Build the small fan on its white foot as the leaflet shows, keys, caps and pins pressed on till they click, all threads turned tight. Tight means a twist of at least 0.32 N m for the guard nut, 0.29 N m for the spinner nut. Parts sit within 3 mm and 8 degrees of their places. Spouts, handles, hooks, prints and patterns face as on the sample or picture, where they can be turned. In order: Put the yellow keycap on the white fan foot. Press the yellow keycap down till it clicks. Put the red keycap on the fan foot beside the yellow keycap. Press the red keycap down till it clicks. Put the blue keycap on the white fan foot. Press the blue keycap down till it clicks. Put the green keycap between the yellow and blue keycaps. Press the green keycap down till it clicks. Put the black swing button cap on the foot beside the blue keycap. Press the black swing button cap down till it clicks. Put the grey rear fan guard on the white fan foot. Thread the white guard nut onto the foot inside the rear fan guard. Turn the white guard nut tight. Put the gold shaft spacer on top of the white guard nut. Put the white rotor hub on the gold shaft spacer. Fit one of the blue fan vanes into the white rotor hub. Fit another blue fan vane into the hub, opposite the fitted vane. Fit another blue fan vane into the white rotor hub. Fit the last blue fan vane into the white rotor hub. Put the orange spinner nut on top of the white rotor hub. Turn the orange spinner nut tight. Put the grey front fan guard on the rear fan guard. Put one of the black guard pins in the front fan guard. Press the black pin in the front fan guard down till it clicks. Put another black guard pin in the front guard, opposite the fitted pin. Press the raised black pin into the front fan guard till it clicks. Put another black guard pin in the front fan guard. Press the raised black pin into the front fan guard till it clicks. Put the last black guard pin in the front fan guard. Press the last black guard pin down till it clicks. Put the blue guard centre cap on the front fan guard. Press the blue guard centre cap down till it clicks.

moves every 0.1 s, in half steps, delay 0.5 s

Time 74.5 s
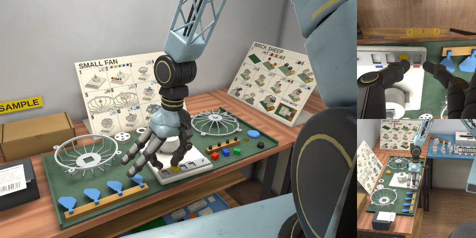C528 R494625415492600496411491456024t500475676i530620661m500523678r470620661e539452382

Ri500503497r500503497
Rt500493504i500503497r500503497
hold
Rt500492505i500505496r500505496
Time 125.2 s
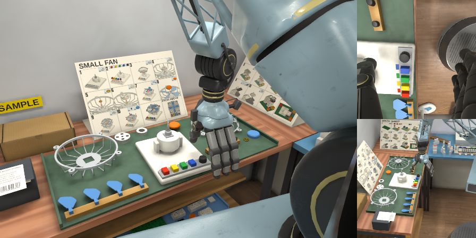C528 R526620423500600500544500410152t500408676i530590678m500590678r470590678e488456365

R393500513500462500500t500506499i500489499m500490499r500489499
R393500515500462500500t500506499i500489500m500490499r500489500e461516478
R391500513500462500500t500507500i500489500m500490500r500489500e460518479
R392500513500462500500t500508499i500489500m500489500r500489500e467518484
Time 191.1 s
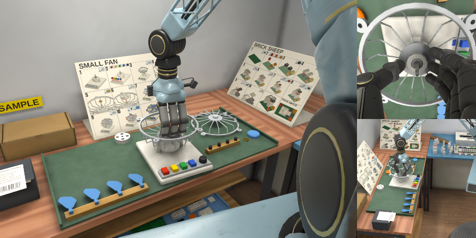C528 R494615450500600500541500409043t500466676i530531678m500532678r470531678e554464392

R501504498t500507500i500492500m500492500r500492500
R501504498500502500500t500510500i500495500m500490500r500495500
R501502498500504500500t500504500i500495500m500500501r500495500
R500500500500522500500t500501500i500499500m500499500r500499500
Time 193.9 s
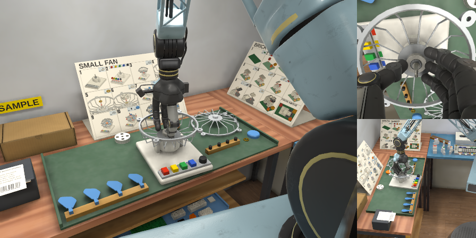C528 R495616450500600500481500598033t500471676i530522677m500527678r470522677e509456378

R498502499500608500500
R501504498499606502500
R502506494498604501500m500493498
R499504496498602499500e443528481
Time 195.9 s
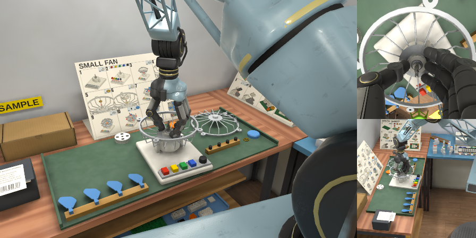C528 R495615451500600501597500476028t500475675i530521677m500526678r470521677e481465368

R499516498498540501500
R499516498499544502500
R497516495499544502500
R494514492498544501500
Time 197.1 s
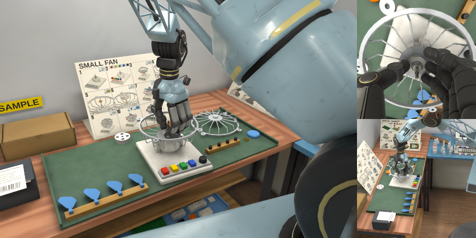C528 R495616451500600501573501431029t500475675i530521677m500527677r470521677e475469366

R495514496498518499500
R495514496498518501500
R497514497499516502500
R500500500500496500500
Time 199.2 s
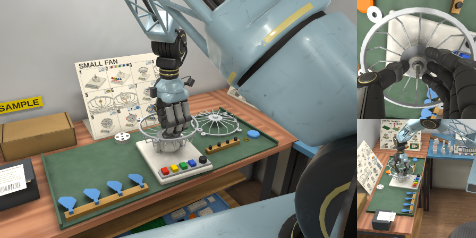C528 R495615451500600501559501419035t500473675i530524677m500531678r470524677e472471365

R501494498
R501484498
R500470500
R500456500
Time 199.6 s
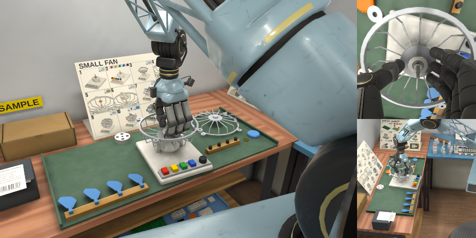C528 R495615451500600501559501419048t500465675i530533678m500535678r470533678e472471365

R500452500
R502462501
R502476501498500499500
R500490500
hold
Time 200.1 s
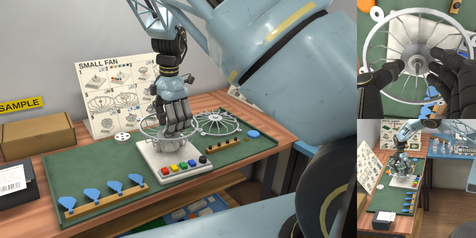C528 R495612451500600501559501419046t500465675i530534678m500534678r470534678e472469364

hold
hold
Rt500497501i500504501m500502500r500504501
Rt500485505i500525504m500514503r500525504
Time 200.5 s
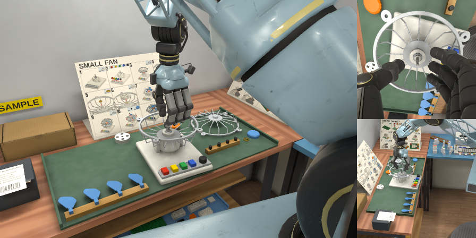C528 R495604451500600500559500419046t500465675i530534678m500534678r470534678e473465361

Rt500465506i500556499m500534504r500556499
Rt500452501i500572486m500548500r500572486
Rt500457496i500558481m500539497r500558481
Rt500473495m500525495
Rt500486496i500516490m500511497r500516489
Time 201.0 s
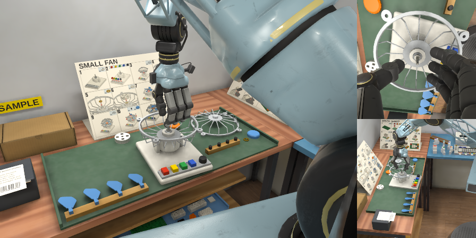C528 R495604451500600500559500419047t500464676i530534678m500534678r470534678e473465361

Rt500492497i500510492r500512491
Rt500496499i500509493
R500494500t500498499
R500482500
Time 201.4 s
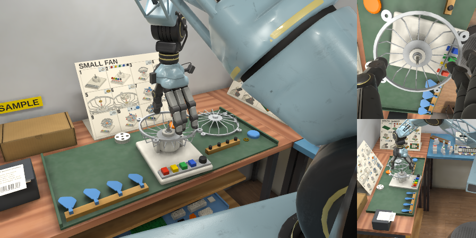C528 R495604451500600500559500419134t500422680i530604671m500579681r470604671e473465361

R500464500t500504500m500497500
R500446500500498500500t500506500m500493500
R502428501500496500500t500509500m500490500
R506412502500494500500t500510500m500490500e514462467
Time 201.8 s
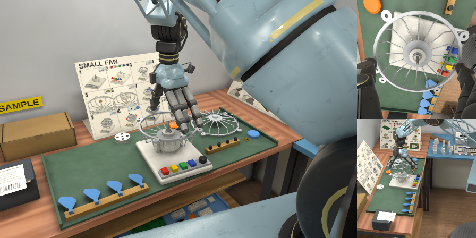C528 R495604451500600500559500419152t500408676i530622659m500590678r470624658e473465361

R510400501500490500500t500510499m500490499e519458464
R516394503500488500500t500508499m500490499
R525394508500486500500t500507499m500490500
R534398511498484499500t500506499m500490500
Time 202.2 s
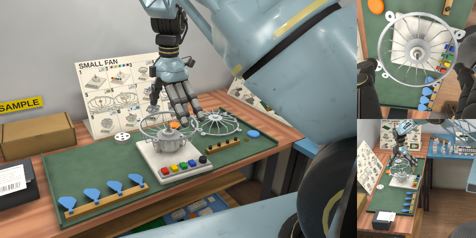C528 R495597451500600500559500420152t500411676i530625657m500586678r470624658e474461358

R548406515498484499500t500507500m500489500
R563418519500484500500t500508500m500488500
R579436522500484500500t500508500m500488500
R592456526500484500500t500509500m500488500
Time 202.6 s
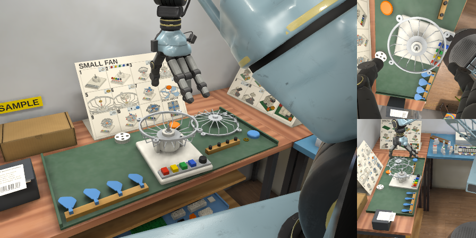C528 R497577452500600501564501424127t500423676i530625657m500573678r470624658e479452351

R599478530500484500500t500509500m500488498
R603496532500484500500t500509500m500488492
R602514529500486500500t500509500m500489488e535514548
R600528529501486498500t500509500m500490485
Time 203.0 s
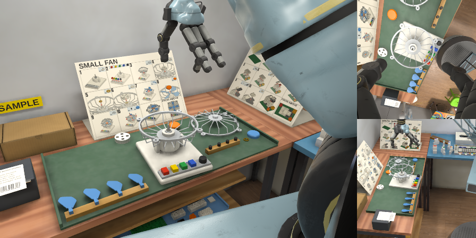C528 R506558454500600500573500431107t500430676i530625657m500560678r470624658e488444348

R594542529501484498500t500509500m500490489
R588554527501484498500t500510496m500490494
R581568523500486500500t500511491m500491499
R569578521502486501500t500512486m500495500
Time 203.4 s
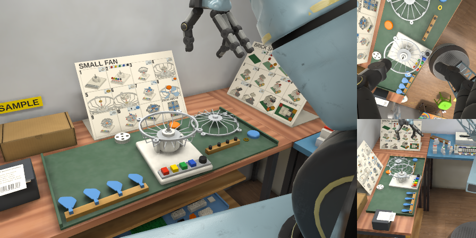C528 R526552460500600500580500441082t500439676i530625657m500544675r470624658e498442354

R561586519502484499500t500511485m500496500
R552592516502484499500t500510490
R542598513501484498500t500508495
R534602511500486500500t500507499
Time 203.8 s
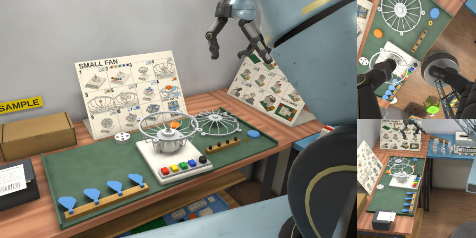C528 R546560466500600500587500450058t500449675i530625657m500531660r470624658e505447366

R529604507502486501500t500506500e516548549
R524604505502484499500t500500501i500499501m500494498r500499500e515548546
R517606505502484499500t500503500i500499500m500500499r500501499e516550545
R513608506502484499500t500502500m500501500r500502498
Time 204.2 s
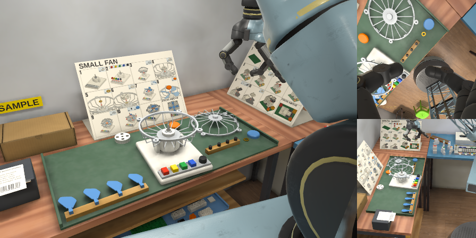C528 R559578470500600500592500460037t500465659i530625657m500525660r470624658e512455378

R510604503502486501500i500501499r500503497
R506596502502488501500i500503497r500504496
R504584501502492499500i500503497
R502570501501494498500i500504496
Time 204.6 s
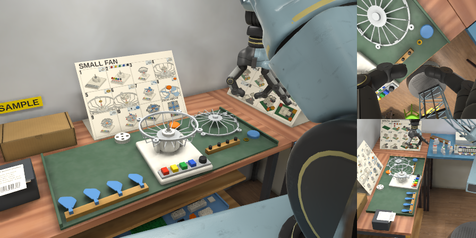C528 R566599471500600499596500471029t500471658i530625657m500524660r470623658e516465388

R500550500500496500500i500503497
R500532500i500503497
R500518500502498501500
hold
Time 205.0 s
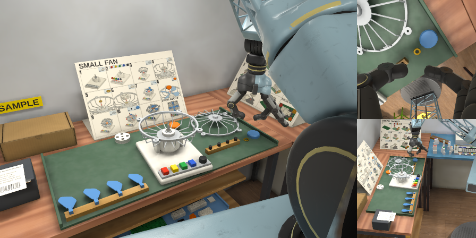C528 R568621472500600500598500481028t500473658i530621660m500524660r470621660e521476397

Ri500503497
Ri500503497
Ri500503497
R500504500i500503497
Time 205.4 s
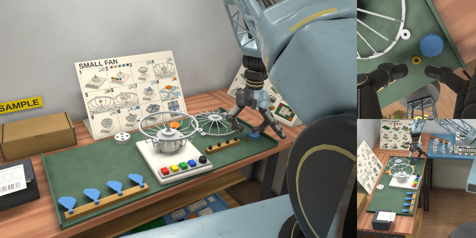C528 R568632472500600500599500484028t500473658i530620661m500524660r470622660e523483402

R502512499i500504496
R505524497
R505534497i500506495
R501534498
R498524499
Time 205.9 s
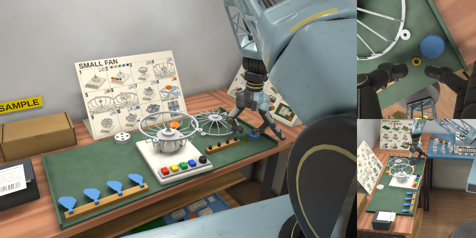C528 R568633472500600500599500485028t500473658i530617664m500524660r470622660e523483402

R500512500i500505496
Ri500505496
Rt500501500i500506494m500499500r500503497
Rt500505500m500496500
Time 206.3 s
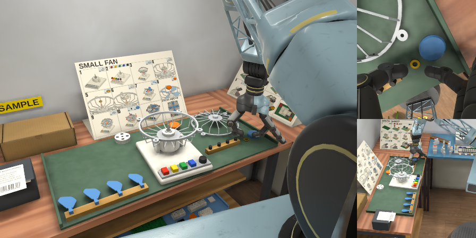C528 R569638472500600500599500485028t500473658i530616665m500524660r470622660e524486403

hold
Rm500496500
R500500500t500503500m500496500
Rt500503500m500496500
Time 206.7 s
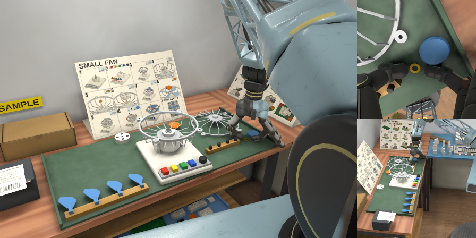C528 R569641472500600500599500485028t500473658i530620661m500524660r470622660e524488404

Rt500503500m500496501
Rt500504500m500496501
Rt500504500m500496500
Rt500499500m500499500
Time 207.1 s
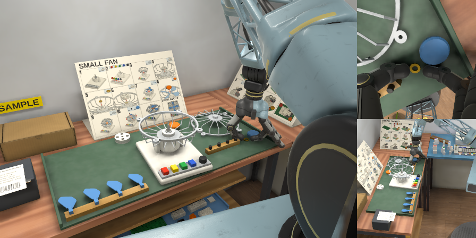C528 R569641472500600500599500485021t500477658i530620661m500521659r470621661e525487404

Rt500501499i500504497m500497498r500502498
Ri500501499r500499500
Rt500502499i500499501m500496499r500499501
Ri500497502m500497499r500499501
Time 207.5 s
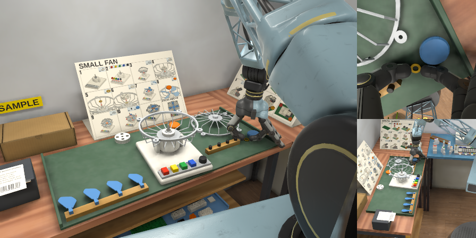C528 R569641472500600500599500485014t500479658i530619662m500517660r470621661e524487404

Ri500496503
hold
Ri500495504r500499500
hold
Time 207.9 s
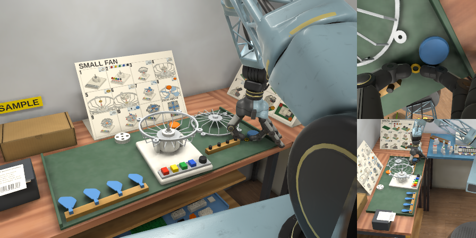C528 R569641472500600500599500485013t500479658i530621660m500516660r470619662e524487404

R500490500
R498476499i500499501r500495503
R496456499499502498500m500497499
R494442498i500501499
R483426495499504498500i500503498r500498502
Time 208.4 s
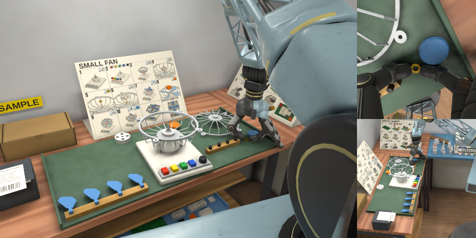C528 R569641472500600500599500485013t500479658i530615665m500516660r470616664e524487404

R473414492499506498500t500502499e460450461
R454412486499506498500i500500499e445448454
R439420481499506498500i500500499
R425432477499506496500i500499501
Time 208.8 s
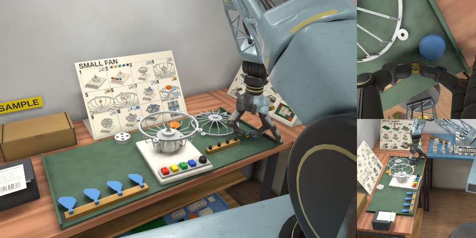C528 R568635472501600500599499484012t500480658i530614666m500515660r470612666e523485403

R418442475497506495500i500496503
R410454474497506495500
R406464473497506497500i500499500
R402472470499506498500i500499500
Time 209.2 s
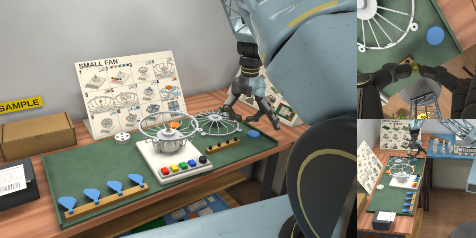C528 R561618470502600500598498481012t500480658i530614665m500515660r470611668e516474395

R403478468499506498500
R401484470499506498500
R398490471497506497500
R398494471497506497500e434508455
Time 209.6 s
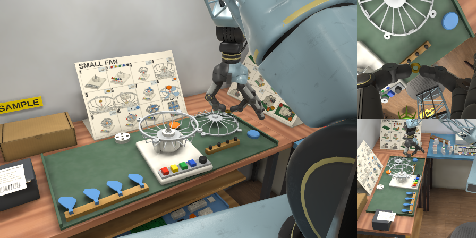C528 R544606465505600499597494476012t500480658i530611668m500515660r470611668e503466384

R401498470497506495500
R406502471
R416506474499504498500
R435516480
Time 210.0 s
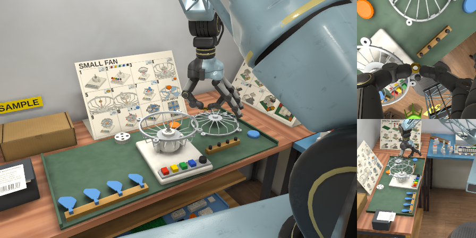C528 R524602458507600498596492472012t500480658i530610668m500515660r470611668e490462373

R454526486498502499500
R475528494
R492522500
R500510500
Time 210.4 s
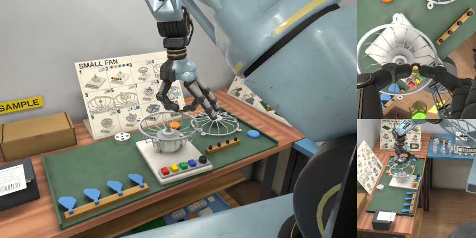C528 R504601453510599497594489468012t500480658i530610668m500515660r470611668e477464364

hold
R500500500
hold
hold
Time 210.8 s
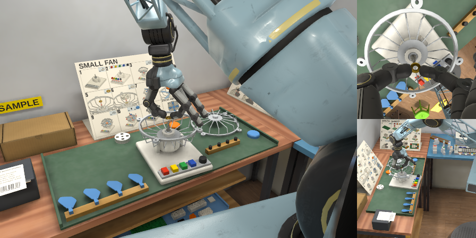C528 R495606450511599496594488467012t500480658i530610668m500515660r470611668e472467361

R500504500
R499508498
R499514498
R500520500
R502522501
R502522501
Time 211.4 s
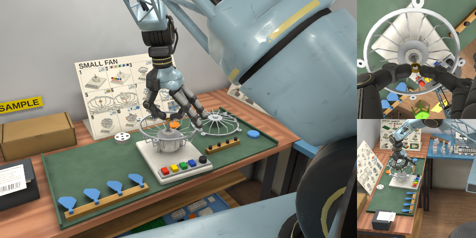C528 R495607450511599496594488467012t500480658i530610668m500515660r470611668e472467362

R500514500
R500508500
hold
hold
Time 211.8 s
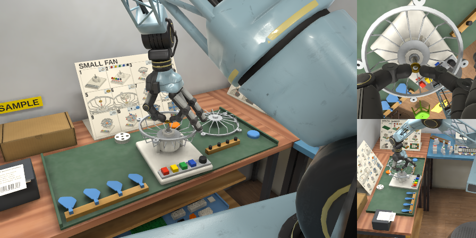C528 R495610450511599496594488467012t500480658i530610668m500515660r470611668e471469363

R500504500
R500508500i500501500r500500499
R500514500i500502499r500502498
R500516500i500503498m500498499r500504497
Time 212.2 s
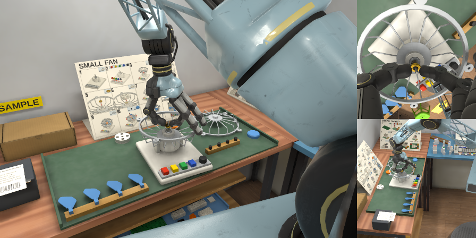C528 R495613450511599496594488467012t500480658i530610668m500515660r470611668e471471364

R500512500i500503497r500505497
R500506500t500501499i500504497r500504497
R500502500i500504497r500503498
Rt500501500i500504498r500503498
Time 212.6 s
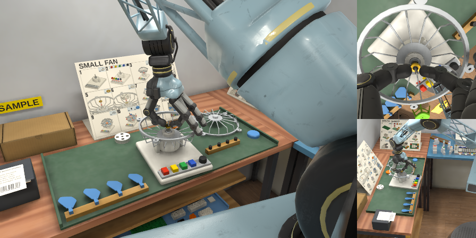C528 R495614450511599496594488467012t500480658i530611667m500515660r470610668e471471365

Ri500503498r500503498
hold
Rm500499500
Rt500500499i500503498
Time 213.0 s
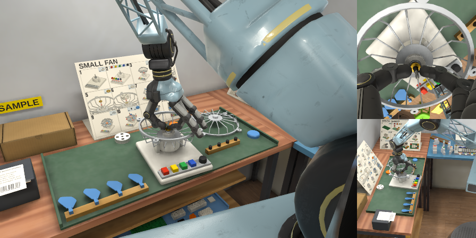C528 R495617450511599496594488467012t500480658i530614665m500515660r470615665e471472366

Rt500499500i500504497m500501500r500499500
Ri500503497
Rt500498500m500502500
R500498500t500496500i500503498m500505500r500504498
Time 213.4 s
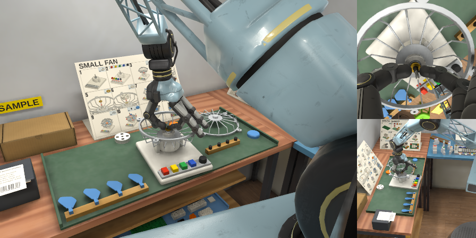C528 R495617450511599496594489467012t500480658i530617664m500515660r470618662e471472366

Rt500494500i500505496m500508500r500505497
Rt500496500i500505496r500505496
Ri500503497m500504500r500503497
Ri500502498
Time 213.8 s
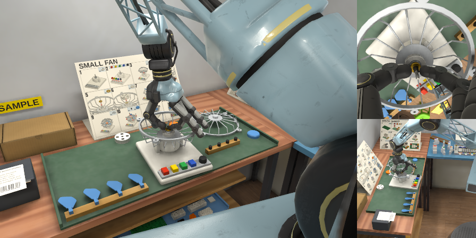C528 R495617450511599496594489467013t500479658i530619662m500516660r470617663e471472366

hold
Rr500503497
Rr500503497
Rr500503497
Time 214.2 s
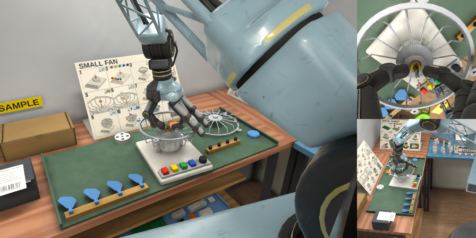C528 R495617450511599496594488467024t500475658i530622659m500522660r470623659e471472366

Rr500506494
R501498498
R501488498
R500474500t500499500m500502500
R495456503500496500500t500495500m500505500
R486444506500490500500t500492500m500508500
R461444517501478502500t500489502m500511502
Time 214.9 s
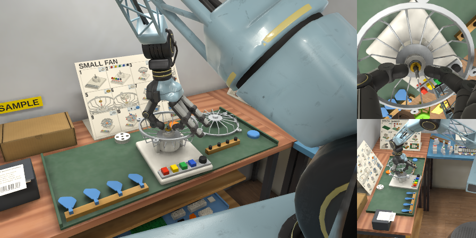C528 R495617450511599496594489467027t500474658i530624657m500524660r470618663e471472366

R436456531501466502500t500488507m500512507
R419476540501458502500t500489511m500511511
R409490543501456504500t500492510m500508510
R409500545501456504500e488528517
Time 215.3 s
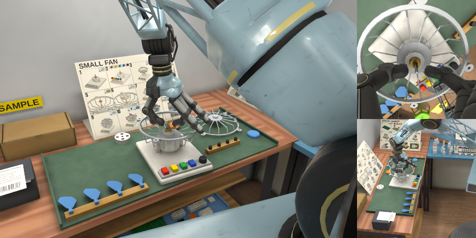C528 R495612450511599496594489468029t500473658i530624657m500525660r470619662e471470364

R409506545501456504500t500498503
R410518541499456504500t500498502
R414526541500458506500t500499500
R426548538500458506500t500502499
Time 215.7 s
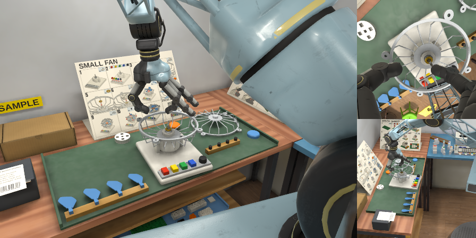C528 R483603456510600499599490489056t500460664i530624657m500539667r470619662e472467361

R440566532500460506500t500502498
R463582518499470504500t500501499
R485584508501484502500
R498576501501494502500
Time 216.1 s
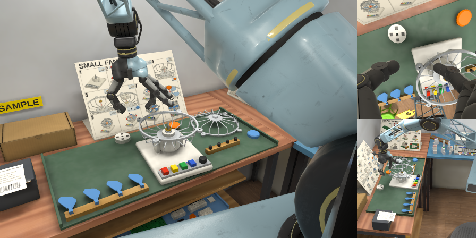C528 R464604465507600501597493521065t500455671i530624657m500543673r470619662e469474366

R500560500
R502540501
R502524499
hold
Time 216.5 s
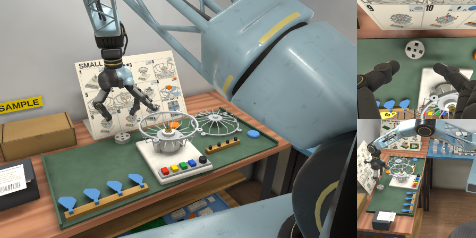C528 R451616471504600501588496547064t500456670i530624657m500543673r470619662e468485374

R500504500
hold
hold
R504506499
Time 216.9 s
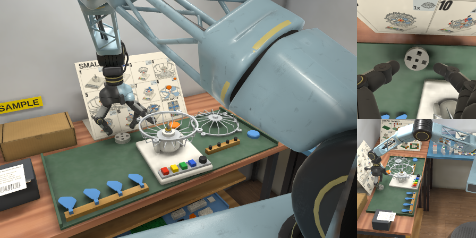C528 R451629471503600501587496549064t500456670i530624657m500543673r470619662e468492377

R507516498
R507528498
R502532499
R500526500
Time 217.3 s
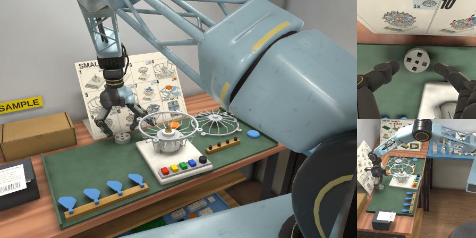C528 R451631471503600502587496549064t500456670i530624657m500543673r470619662e468493378

R498514501t500502497m500498498
R498508499t500505492m500495493
R500508500m500495492
R500508500t500503494m500496493
